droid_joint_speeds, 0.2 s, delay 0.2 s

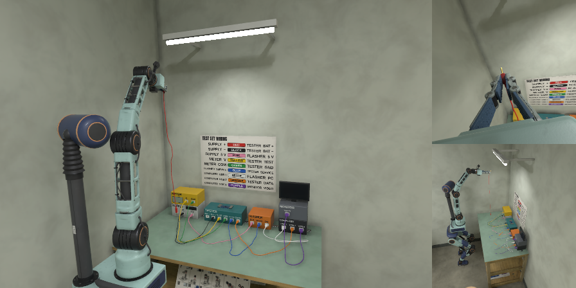R joints -12 -2 3 46 -1 57 1, 526 133 1592, 95 25 -19, 25 -97 0, 10. Torso joints 234. Base. Camera -752 -683 1510, 92 37 -15, 37 -93 -3

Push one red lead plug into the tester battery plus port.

[-0.02, 0.11, 0.02, 0.01, 0.01, -0.22, 0.01, 1.00, 0.000, 0.000, 0.000, 0.00]
